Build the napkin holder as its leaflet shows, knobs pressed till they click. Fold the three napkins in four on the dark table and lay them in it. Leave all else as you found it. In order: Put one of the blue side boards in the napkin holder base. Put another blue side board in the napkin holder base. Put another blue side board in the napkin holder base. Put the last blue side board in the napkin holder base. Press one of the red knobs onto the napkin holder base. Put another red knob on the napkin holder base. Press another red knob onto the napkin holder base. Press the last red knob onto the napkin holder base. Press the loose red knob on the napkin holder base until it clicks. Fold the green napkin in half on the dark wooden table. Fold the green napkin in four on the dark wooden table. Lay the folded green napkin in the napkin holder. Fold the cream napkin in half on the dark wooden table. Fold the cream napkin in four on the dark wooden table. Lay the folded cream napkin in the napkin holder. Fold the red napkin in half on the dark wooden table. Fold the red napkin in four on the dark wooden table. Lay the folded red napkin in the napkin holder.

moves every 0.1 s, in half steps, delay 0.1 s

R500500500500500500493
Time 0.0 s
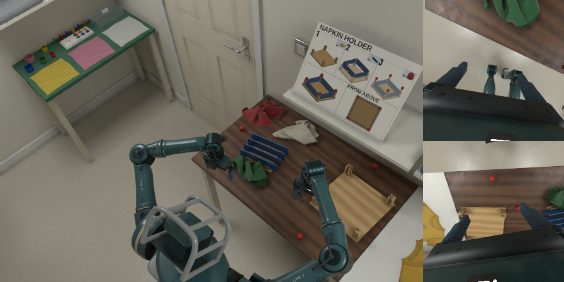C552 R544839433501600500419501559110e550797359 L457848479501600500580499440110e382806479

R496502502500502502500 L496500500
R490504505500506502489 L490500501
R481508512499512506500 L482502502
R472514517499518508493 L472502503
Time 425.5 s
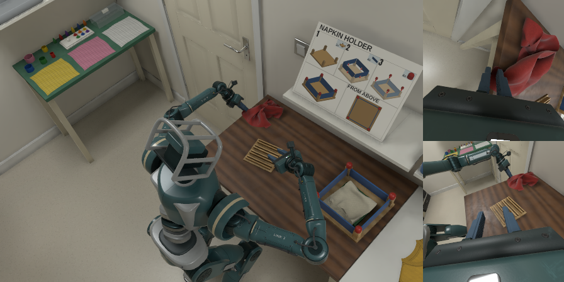C552 R514843495453547575585499553040e540830380 L489900614559581492559451436014e399857571

L504500496
L504500496500500500497
L506500495
L506500495
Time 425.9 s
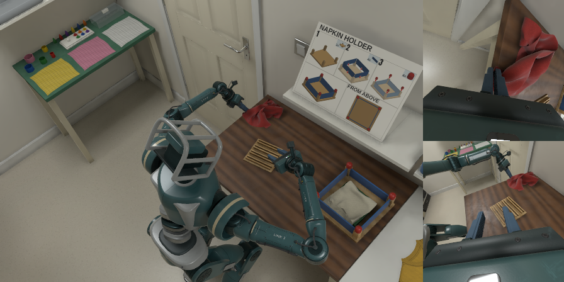C552 R514843495453547575585499553040e540830380 L489900614559581493559451436003e398857571

L505500493
L507498493
hold
hold
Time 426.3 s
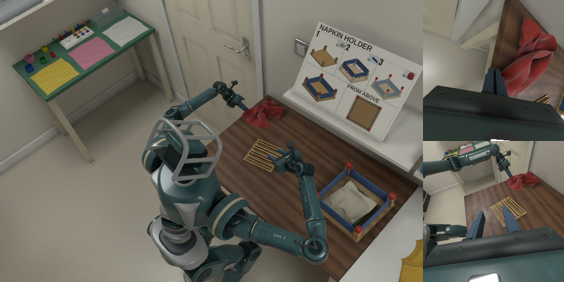C552 R514843495453547575585499553040e540830380 L490899614558581493559452436003e398856571

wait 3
L503498494
L503496492500500502500
L503490492500498504500
L501484492501496506500
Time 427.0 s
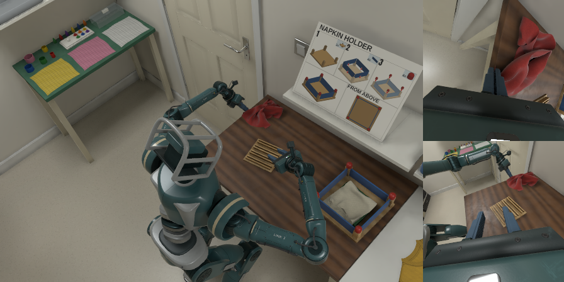C552 R514843495453547575585499553040e540830379 L490899613558581493559452436002e398856571

L499478492501496506500
L497476492503496508500
L499474490503494510500
L499470490503492510500
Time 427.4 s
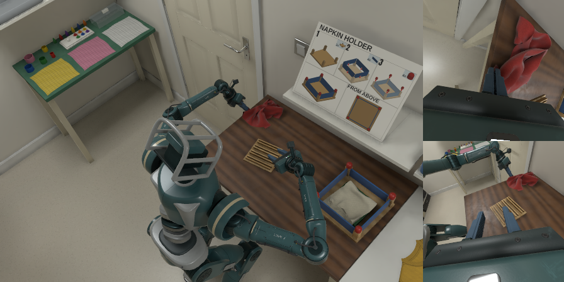C552 R514843495453547575585499553040e540830379 L490895611554584496564456437002e398854572

L499470490503490510500
L499468490503490512500
L501468490503490512500
L501470490503490510500
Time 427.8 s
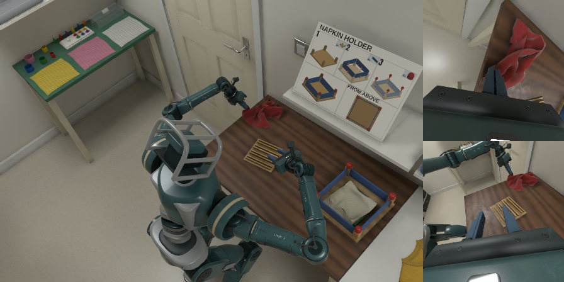C552 R514843495453547575585499553040e540830380 L490888609547588501571463441002e398850573

L499478492503492508500
L499484494503496506500
hold
L500496500500498502500
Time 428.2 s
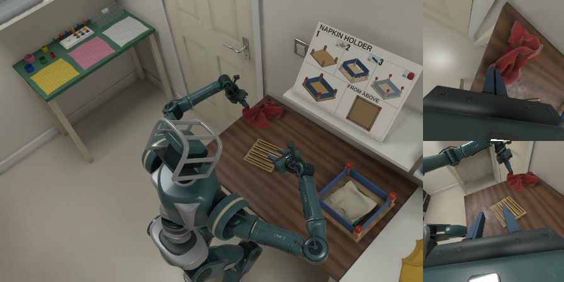C552 R514843495453547575585499553040e540830380 L490883607542591506577469444002e399847574

L500500500
L500500500500500500500
hold
hold
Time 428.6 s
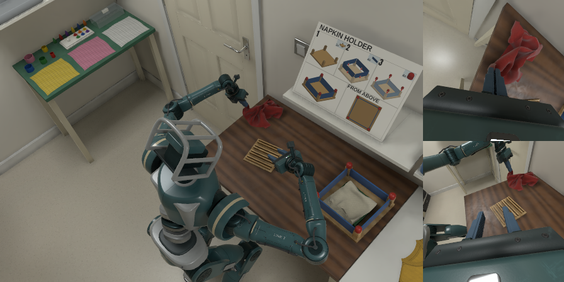C552 R514843495453547575585499553040e540830380 L490883607541591506577469444002e400847574

hold
L500496498500498500500
L502488496500496502500
L503480494500494504500
L505472489501492506500
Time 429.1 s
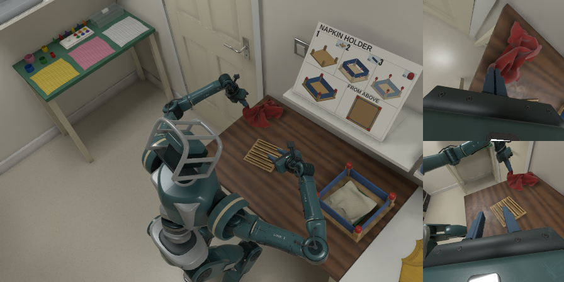C552 R514843495453547575585499553040e540830380 L490881606540591507579470446002e400846574

L505464485499488508500
L506456483499484508500
L506446481499482510500
L506442479499480510500
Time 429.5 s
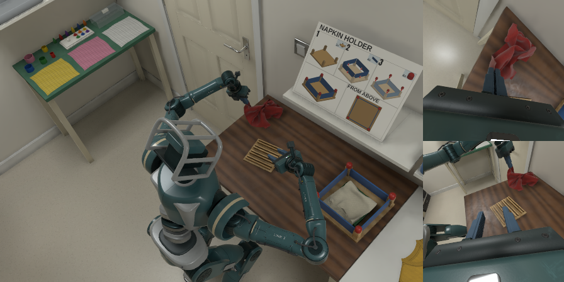C552 R514843495453547575585499553040e540830380 L491873603534594510585474454002e403842574

L506440477497480510500
L504442478497480508500
L502440476494478505500
L499438474492478503500
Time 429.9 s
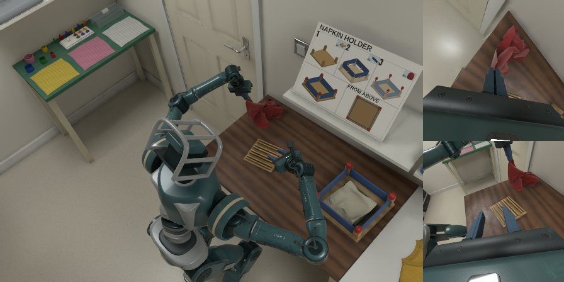C552 R514843495453547575585500553040e540830380 L492860598526596513593480468002e409835574

L499436474490478501500
L497436474490476499500
L495436472488476497500
L495436472487476495500e502456498
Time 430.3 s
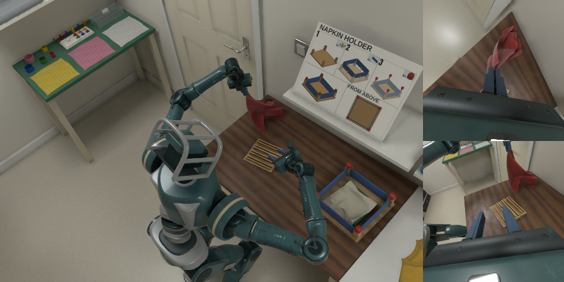C552 R514843495453547575585499553040e540830380 L491846592524597510597478486002e413829573

L495438472487476495500e492446497
L495436472489476495500e491442495
L493438473491476495500e489448493
L493438471493476495500e491452493
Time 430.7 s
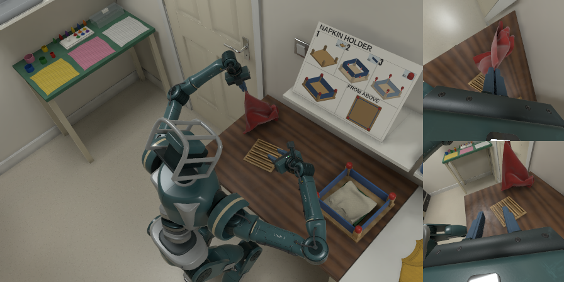C552 R514843495453547575585500553040e540830380 L490833586525597506596474505002e412819572

L491438471495474494500e487454491
L491438469497474494500e485452489
L489440467499474492500e485454489
L489442467501474492500e483456488
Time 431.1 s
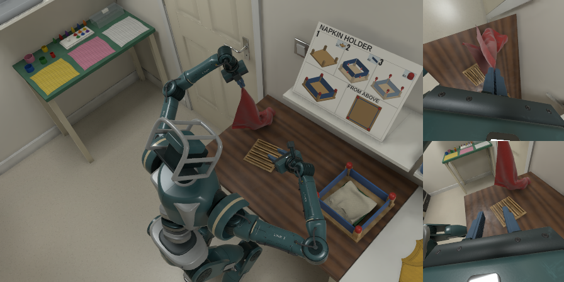C552 R514843495453547575585499553040e540830380 L488819580528596508592470524002e409808570

L487442467503474494500e484454485
L487442467503474494500e488456483
L488444465501476494500e488456481
L488448465501478494500e486454477
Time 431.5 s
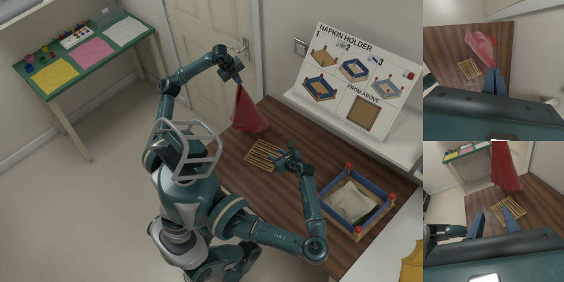C552 R514843495453547575585500553040e540830380 L485807572531594516584465541002e406799567

L488452465503480494500e486454477
L488454465503480494500e483456476
L488458463503482494500e487462475
L488462463504484496500e494470479
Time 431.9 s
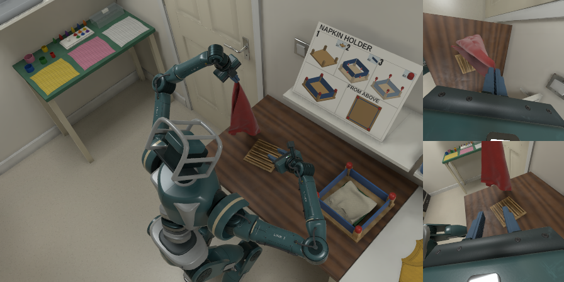C552 R514843495453547575585499553040e540830380 L483797565532592523575461553002e403789562

L490466465504488496500e494470479
L491470469502490496500e490466477
L491476475502490498500e492474479
L494482480502492498500
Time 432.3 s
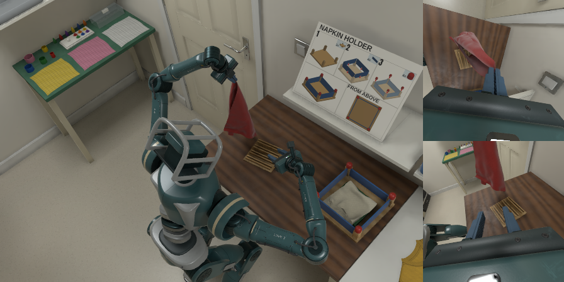C552 R514843495453547575585499553040e540830380 L480790558533590528569457559002e401782557

L497488486
L497492492500498498500
hold
hold
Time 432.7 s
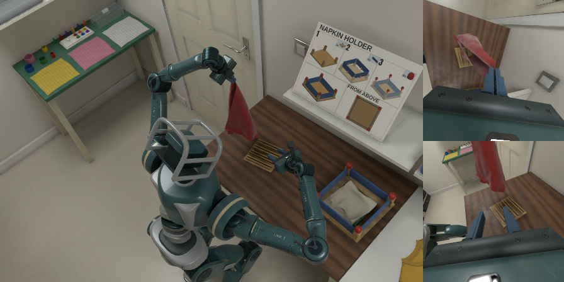C552 R514843495453547575585499553040e540830380 L479788555533590529566456560002e401779555

L500500500
hold
hold
hold
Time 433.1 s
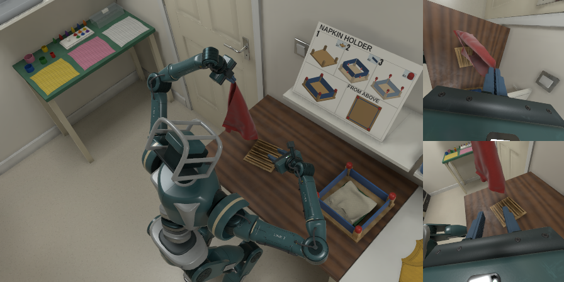C552 R514843495453547575585499553040e540830380 L479788555533590529566456560002e401779555

B496496500
B488490500
B479482500
B471476500
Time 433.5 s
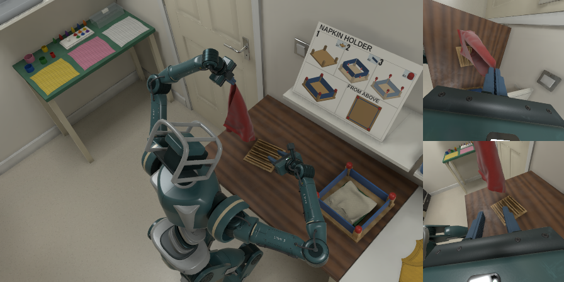C552 R514843493453547575585500553040e540830377 L479788553533590529566456561002e400780553

B466471499
B462468499
B461466500
B461467500
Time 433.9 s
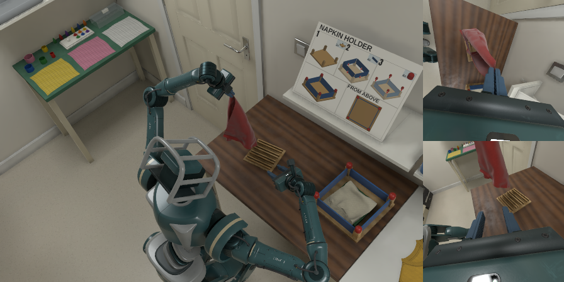C552 R512843471454547575585500553040e537830359 L477788531533590529566456560002e398780534

B463469500
B467472499
B473477500
B480483500
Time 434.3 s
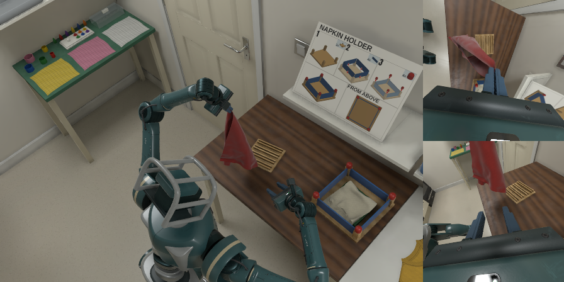C552 R509843451454547575585499553040e535830338 L474788511533590529566456560002e396779514

B489490500
hold
hold
hold
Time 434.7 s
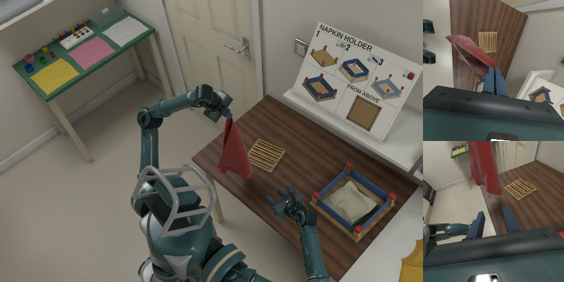C552 R509843445454547575585499553040e534830330 L474787505533590529566456560002e395779506

R500500500
hold
hold
hold
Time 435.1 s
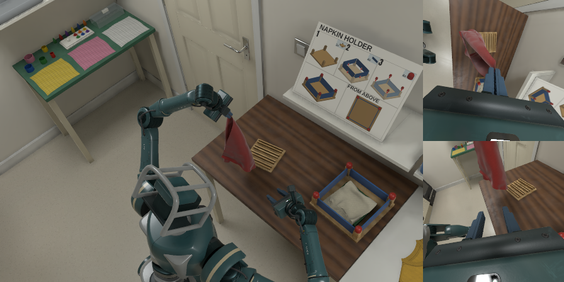C552 R509843446454547575585499553040e534830330 L474788506533590529566456560002e395780506

hold
hold
hold
hold
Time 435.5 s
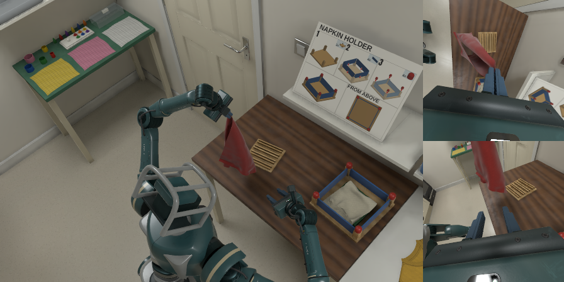C552 R509843446454547575585500553040e534830330 L474788506533590529566456560002e395780506

hold
hold
hold
hold
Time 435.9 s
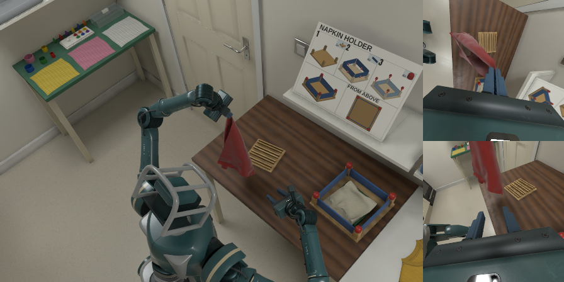C552 R509843446454547575585499553040e534830330 L474788506533590529566456560002e395780506

hold
hold
hold
hold
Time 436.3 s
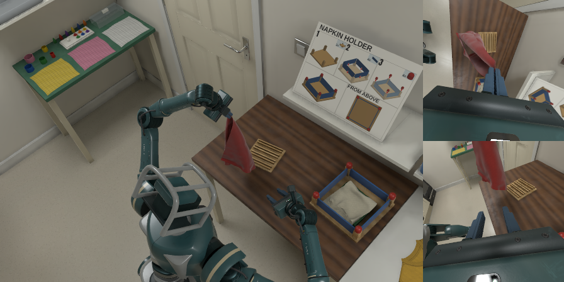C552 R509843446454547575585499553040e534830330 L474788506533590529566456560002e395780506

hold
hold
hold
hold
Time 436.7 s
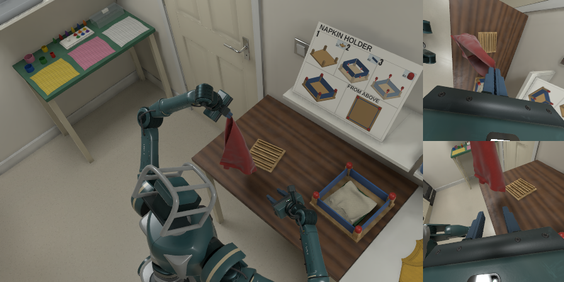C552 R509843446454547575585499553040e534830330 L474788506533590529566456560002e395780506

hold
hold
hold
hold
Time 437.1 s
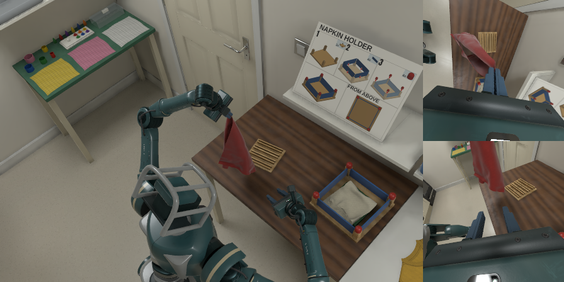C552 R509843446454547575585499553040e534830330 L474788506533590529566456560002e395780506

hold
hold
hold
hold
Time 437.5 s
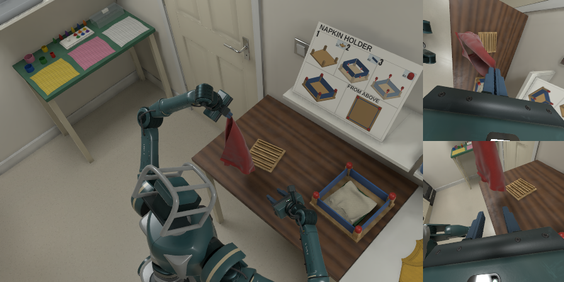C552 R509843446454547575585499553040e534830330 L474788506533590529566456560002e395780506

hold
hold
hold
hold
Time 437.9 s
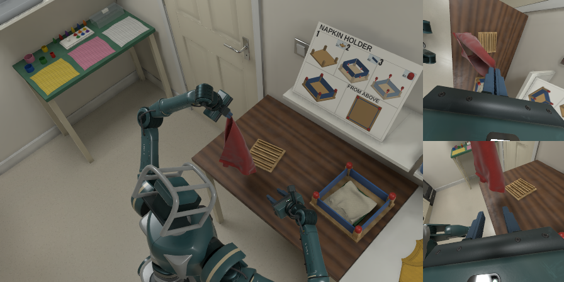C552 R509843446454547575585499553040e534830330 L474788506533590529566456560002e395780506

hold
hold
hold
hold
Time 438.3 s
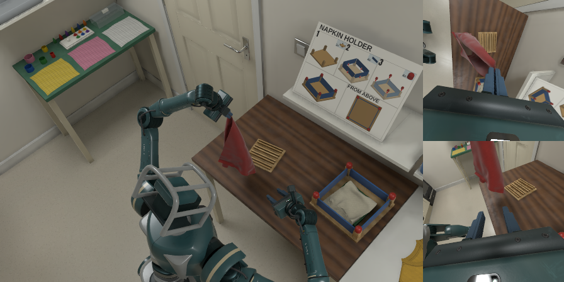C552 R509843446454547575585499553040e534830330 L474788506533590529566456560002e395780506

hold
hold
hold
hold
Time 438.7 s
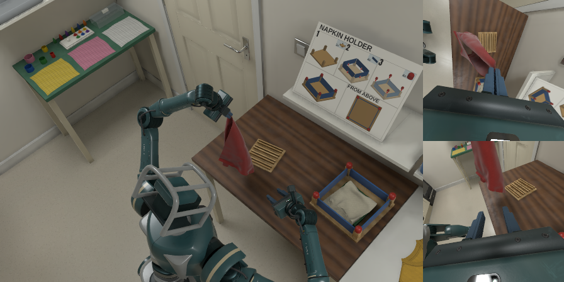C552 R509843446454547575585499553040e534830330 L474788506533590529566456560002e395780506

hold
hold
hold
hold
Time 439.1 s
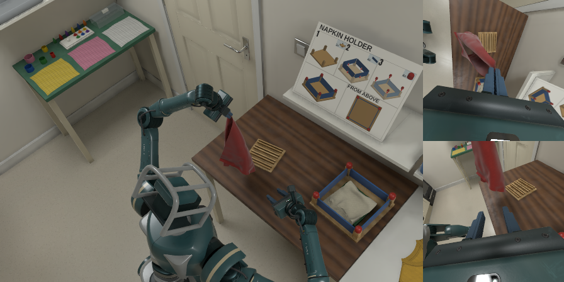C552 R509843446454547575585499553040e534830330 L474788506533590529566456560002e395780506

hold
hold
hold
hold
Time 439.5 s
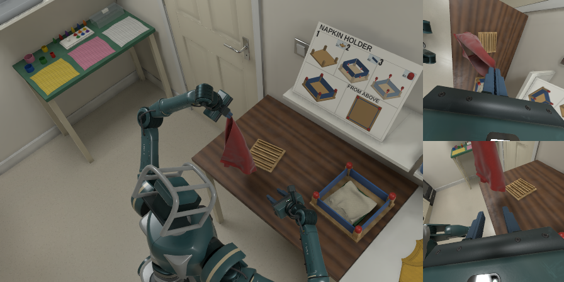C552 R509843446454547575585499553040e534830330 L474788506533590529566456560002e395780506

hold
hold
hold
hold
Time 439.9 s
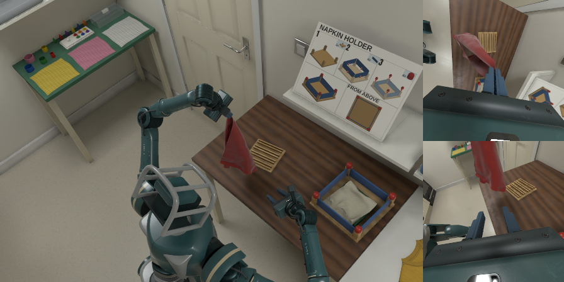C552 R509843446454547575585499553040e534830330 L474788506533590529566456560002e395780506

hold
hold
hold
hold
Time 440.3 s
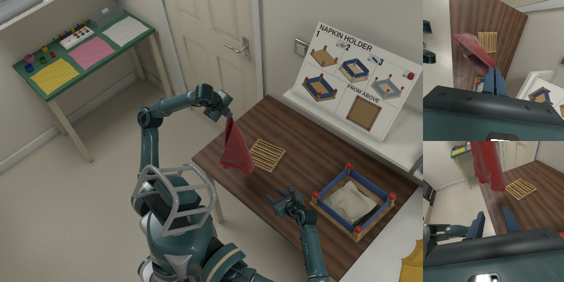C552 R509843446454547575585499553040e534830330 L474788506533590529566456560002e395780506

hold
hold
hold
hold
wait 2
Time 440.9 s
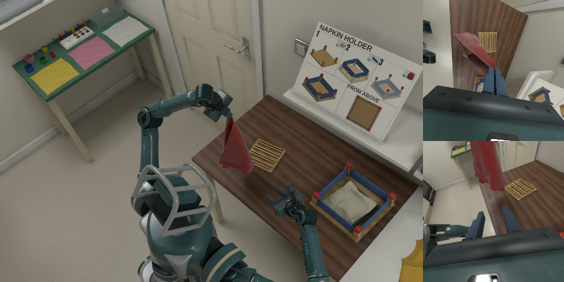C552 R509843446454547575585499553040e534830330 L474788506533590529566456560002e395780506

hold
hold
hold
hold
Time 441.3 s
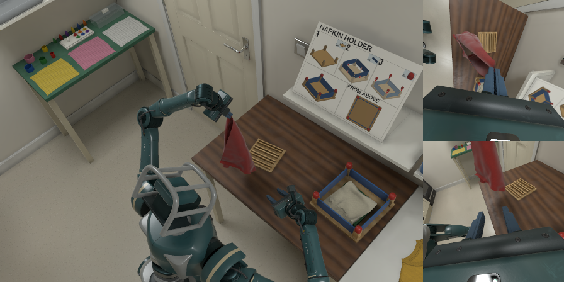C552 R509843446454547575585499553040e534830330 L474788506533590529566456560002e395780506

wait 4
L500500500500498500500
R498500502 L500500500500496500500e495492492
R498500504 L500500502500492498500e493488489
R497500506502502500500 L500498502498490498500e495488490
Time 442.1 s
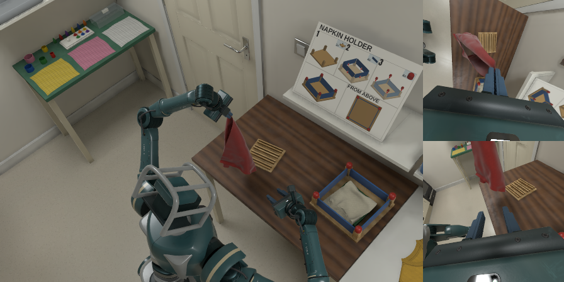C552 R509843446454547575585500553040e534830330 L474788506533590530566456561002e395779506

R497500508 L502500502498488498500
R497502510502502502500 L502500502498484498500
R495502513 L502500502498480498500
R493502513502504502500 L502500502498478496500
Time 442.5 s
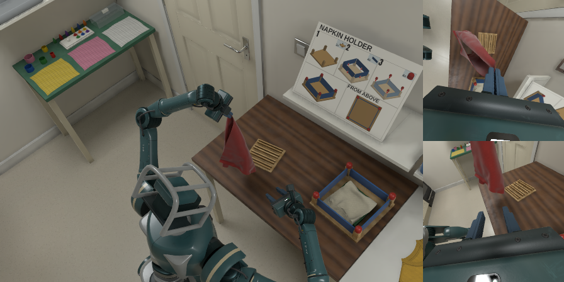C552 R508843448454546576586499552040e534830331 L474788506531590531559456568002e395777504

R493500515 L502500504498476496500
R493500515502504502500 L500500504498474496500
R494500517504504502500 L502502504498470496500
R492502519504504502500 L502502504498468496500
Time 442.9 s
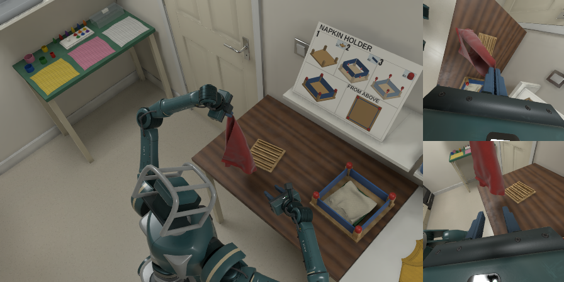C552 R507843451455545577586499550040e535830334 L475788507528590534547456577002e396776503

R492502521502504502500 L502500504496466496500
R492502519502504502500 L502500504496466496500e510488483
R492500519504506502500 L502500504498468496500e508482477
R492500519504506502500 L502500504497468494500e506480475
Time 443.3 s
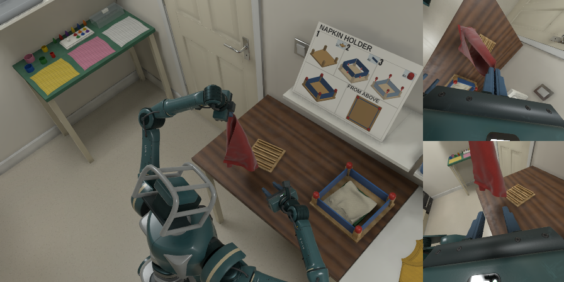C552 R505843455457543580588500548040e537830337 L475788508521590537526458587002e399774500

R492500519504504502500 L502500504497468494500
R492502519502504502497 L502500504497468494500
R494502517502504502500 L502502502498466496500
R494502517504504502500 L502502504498466496500
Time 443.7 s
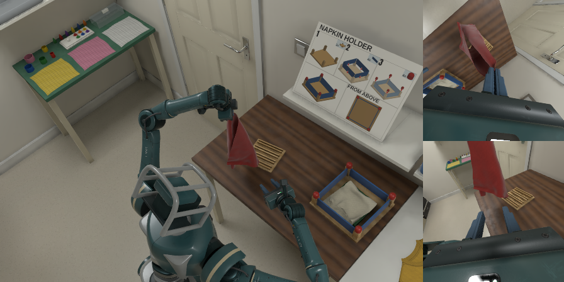C552 R503843459459540582590499544040e538830340 L476788508515590540503459591002e401771496

R496502517504504502500 L502500504497468494500
R496502517502506502500 L502500504497468494500
R495502515502506502500 L502500504497468494500
R497502514504504502500 L502502504499468494500
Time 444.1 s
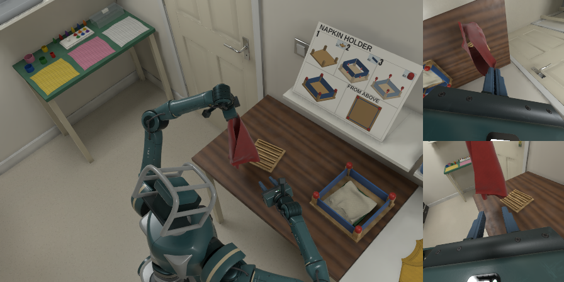C552 R502844462462537584591500541037e539830342 L476788509509591541479462590002e404770493

R499504514504504502497 L502500504499466494500
R499504512502506500500 L502500504499466494500
R497502512502506500500 L503500506499468494500e514494482
R497502512502504502500 L501500506500468496500
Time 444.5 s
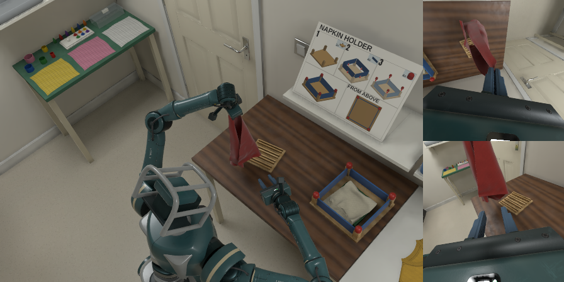C552 R501845466465535587593500537034e539829345 L477788510501591541452465581002e408770491

R499502512502504502500 L500500504499468494500
R499504512502506500500e501488510 L502502504499466494500e517496486
R497504512504506500500e501486512 L502500504499468494500
R497502512504504502497 L502500502499470494500
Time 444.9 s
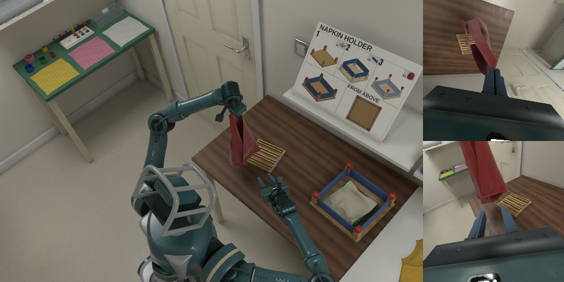C552 R501845469468533589594500534034e540828347 L477789511495592539433468567002e411769488

R499502512502504502497 L502502502500470496500
R501502510502504500500 L502500504500472496500
R499502508502504500500 L502500504502476496500
R499502508 L500500502502478496500
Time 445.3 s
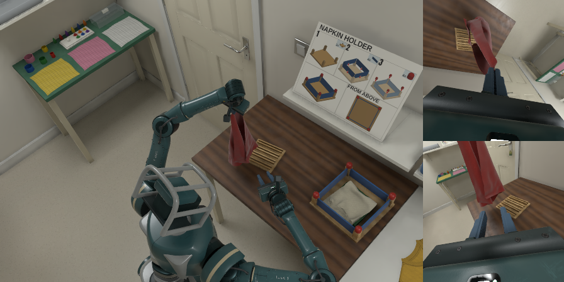C552 R501846471471531590595500531031e540827349 L478789512490592537419471550002e415769486

R499502506502502502500 L500500502500482496500e509496487
R501502506 L500500502500486498500
R500500504500502500500 L500498500500488498500
R500500504500502500500 L500500502500490498500
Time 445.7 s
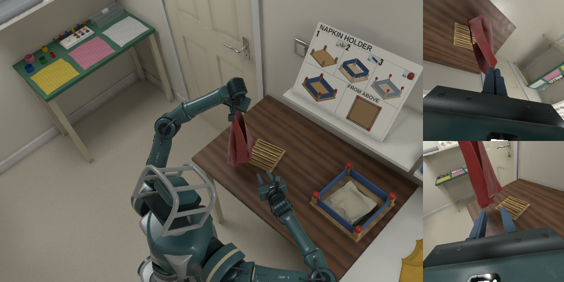C552 R500846472472530591596500530031e541829351 L478789512487592536412473538002e417769484

L500500502500494498500e503496492
L500500500500496500500
R500500500
hold
